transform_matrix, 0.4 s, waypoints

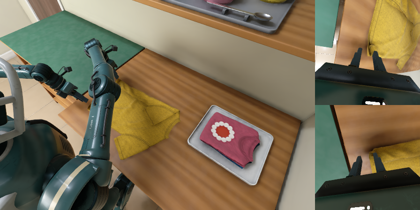R 575 96 852, 21 -12 -97, -14 -99 9, 34. L 370 139 847, 21 -46 -86, -13 -89 45, 32. Base. Camera 73 -424 1492, 53 26 -81, 43 -90 -1
right matrix: 0.967 -0.144 0.211 0.575 -0.120 -0.985 -0.123 0.096 0.226 0.094 -0.970 0.852; gripper: 0.034
left matrix: 0.969 -0.128 0.212 0.370 -0.015 -0.886 -0.464 0.139 0.248 0.446 -0.860 0.847; gripper: 0.032
base: 0.000 0.000 0.000

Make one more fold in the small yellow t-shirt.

right matrix: 0.967 -0.143 0.210 0.576 -0.119 -0.985 -0.122 0.097 0.224 0.093 -0.970 0.949
left matrix: 0.969 -0.128 0.211 0.371 -0.016 -0.887 -0.462 0.139 0.246 0.444 -0.862 0.944
